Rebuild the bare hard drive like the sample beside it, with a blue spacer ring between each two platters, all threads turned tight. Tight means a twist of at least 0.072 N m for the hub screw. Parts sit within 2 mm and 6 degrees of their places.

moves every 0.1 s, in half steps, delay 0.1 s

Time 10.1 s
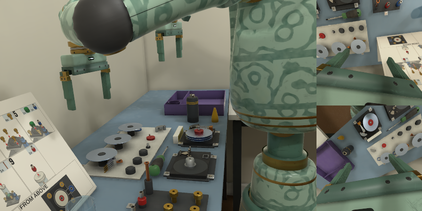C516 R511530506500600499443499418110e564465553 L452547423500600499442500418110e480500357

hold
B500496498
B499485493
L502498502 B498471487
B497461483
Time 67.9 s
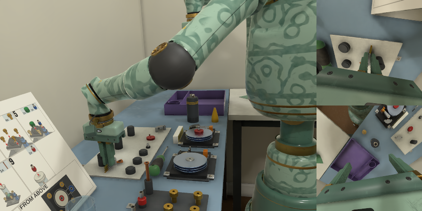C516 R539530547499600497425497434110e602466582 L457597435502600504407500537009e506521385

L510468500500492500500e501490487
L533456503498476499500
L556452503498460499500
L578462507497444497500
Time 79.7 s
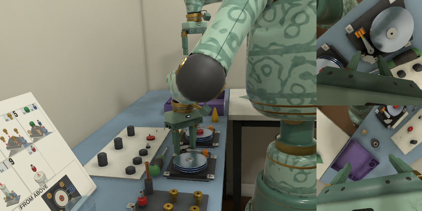C516 R539530547499600497425497434110e602465582 L515596447500600499413499450048e518527377

L500506500
hold
hold
L500500500500500500510
L500500500500500500509
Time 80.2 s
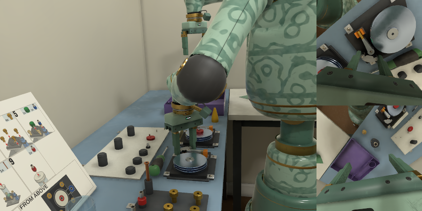C516 R539530547499600497425497434110e602465582 L515597447500600499413499450048e518527377

hold
hold
L502498500
L502486500
L500474500
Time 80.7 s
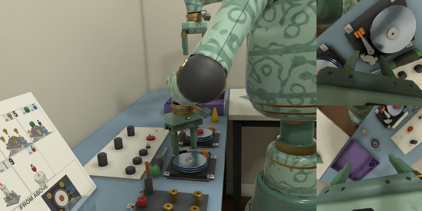C516 R539530547499600497425497434110e602465582 L515597447500600499413499450057e518527377

L491466512500506500500
L480464529500516500500
L465470553500530500500
L451480573500540500500e475530571
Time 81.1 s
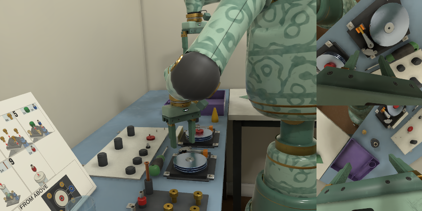C516 R539530547499600497425497434110e602465582 L513590450500600499411499455057e515526379

L444490585500544500500e476534584
L442496585500546500500e476526590
L440498588500548500500e476518592
L442498585500546502500e480512591
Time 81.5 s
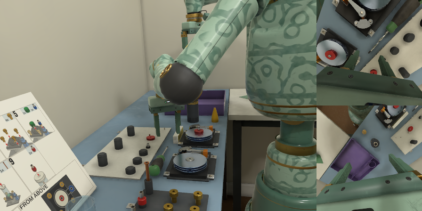C516 R539530547499600497425497434110e602466582 L501588467500600499401500486057e509532396

L447498580500542502500e484508584
L453498571502538500500
L465498551502528500500
L478500530500518502500
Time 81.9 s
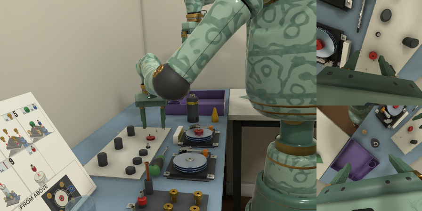C516 R539530547499600497425497434110e602466582 L488588486501600499402501521057e505533418

L491500512
hold
hold
hold
